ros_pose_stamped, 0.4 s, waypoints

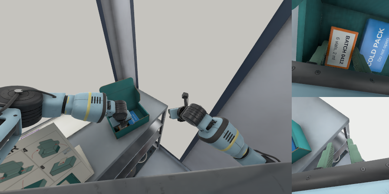R 484 -204 120, 70 8 -70, 12 -99 0, 32. L 477 115 24, 23 12 -97, 47 -88 0, 54. Base. Head -5 42. Camera 94 -7 599, 74 -6 -67, -9 -100 0
right_pose: {position: {x: 0.4844, y: -0.2043, z: 0.1203}, orientation: {x: -0.922, y: -0.055, z: -0.384, w: 0.023}}
right_gripper: {position: 0.0324}
left_pose: {position: {x: 0.4766, y: 0.1149, z: 0.0243}, orientation: {x: -0.961, y: -0.241, z: -0.129, w: 0.031}}
left_gripper: {position: 0.0545}
base: {forward: 0.0000, left: 0.0000, turn_left: 0.000}
head: {pan: -0.086, tilt: 0.734}

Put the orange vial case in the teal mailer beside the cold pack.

right_pose: {position: {x: 0.4844, y: -0.2043, z: 0.1200}, orientation: {x: -0.922, y: -0.055, z: -0.384, w: 0.023}}
left_pose: {position: {x: 0.4762, y: 0.1148, z: 0.0162}, orientation: {x: -0.961, y: -0.241, z: -0.129, w: 0.031}}
left_gripper: {position: 0.0519}
base: {forward: 0.0001, left: 0.0000, turn_left: 0.000}
